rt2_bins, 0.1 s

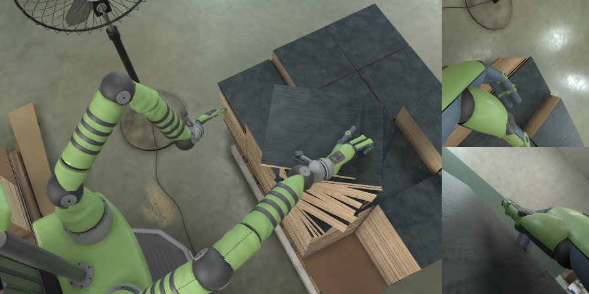R 945 -112 1090, 56 -7 -82, 82 13 55, 0, tips 73 112 91, 22 80 121, 5 84 130. L 678 373 847, 95 20 -23, 30 -51 81, 72, tips 15 2 144, 23 -84 144, 6 -84 144. Camera 410 -478 2505, 11 39 -91, 90 -44 -8

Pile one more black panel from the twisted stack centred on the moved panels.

0 126 131 128 128 128 128 255 128 128 128 128 128 128 128 128 128 126 117 143 128 129 124 101 128 128 128 128 128 128 128 128 128
